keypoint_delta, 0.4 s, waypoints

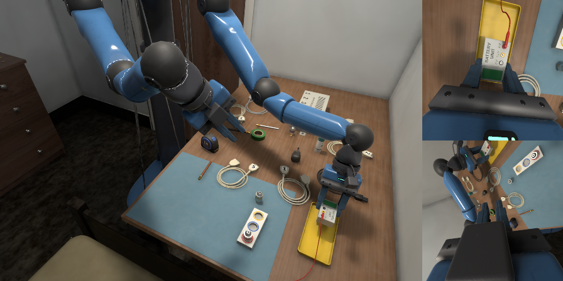R 53 349 456, 59 78 21, -67 62 -40, 17. L 348 629 454, -17 94 -31, -88 0 48, 44. Base. Camera 692, 0 64 77, 100 0 0

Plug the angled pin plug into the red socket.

R500500500500500500500500500 L500500500509499495492499504 B500500500
